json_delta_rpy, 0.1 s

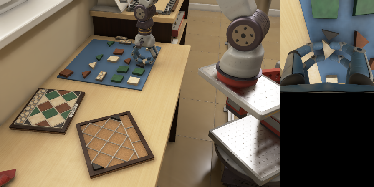R 528 -380 14, 0 1 -100, 69 -72 -1, 13, tips 19 -16 130, 18 13 131, -18 13 130, -18 -14 131. Base. Camera 1085 645 670, -37 -72 -59, -89 46 0

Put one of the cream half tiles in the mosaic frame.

{"arm": {"position": {"x": -0.1, "y": 0.0, "z": 3.0}, "grip": 0.00}}
